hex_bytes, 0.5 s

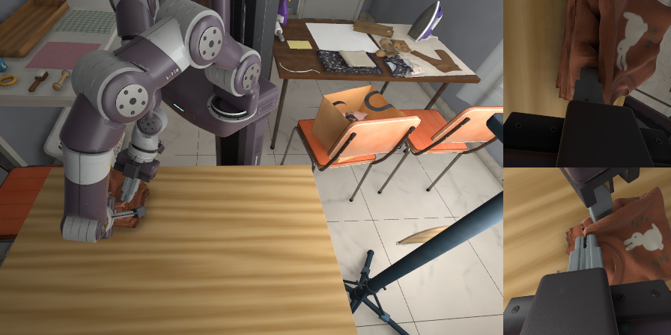R -292 625 384, -36 80 -48, -93 -28 23, 2. L -339 658 345, -25 81 53, 0 -55 84, 0. Base. Camera 1528, 6 78 63, 100 -8 0

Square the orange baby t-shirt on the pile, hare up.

7B77978B57698BF7C9FCC800800800800800800FEF800800800
